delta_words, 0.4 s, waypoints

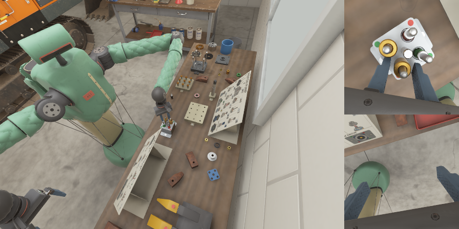R -500 624 20, 0 100 0, -42 0 -91, 110. L -115 889 558, 10 96 -24, -92 0 -39, 36. Base. Camera 984, -7 83 56, 100 8 0

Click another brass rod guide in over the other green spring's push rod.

R right 0 tipaway 0 L right 4 up 48 away 4 ccw 1 B500500500
